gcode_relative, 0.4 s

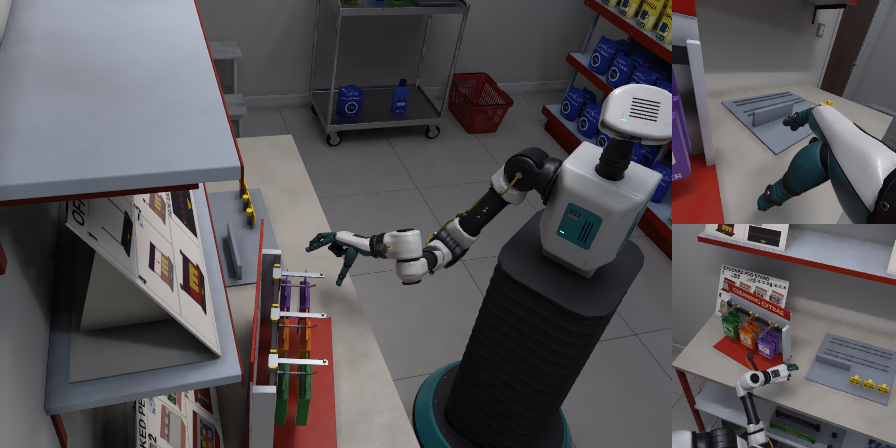R 472 -469 118, 51 -34 -79, -6 -93 36, 96, tips 15 -12 123, 23 104 125, 6 106 126, -10 40 66, -21 39 59. Base. Camera 1402 203 1226, -63 -44 -65, -64 76 10

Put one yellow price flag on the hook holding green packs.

G91 G1 X-0.3 Y0.2 Z0.3
M100 (base) -23.4 -53.0 -11.6
